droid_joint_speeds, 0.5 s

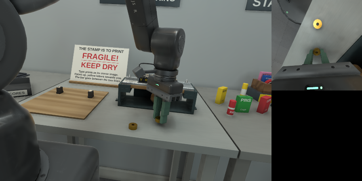R joints 28 46 104 0 31 -153, 394 -249 18, 0 1 -100, 82 58 0, 24. Torso joints 468. Base. Camera -85 -207 251, 95 8 -31, 10 -99 6

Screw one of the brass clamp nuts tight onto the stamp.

[0.01, -0.20, -0.37, -0.02, 0.57, -0.11, 0.83, 0.000, 0.000, 0.000, 0.000]
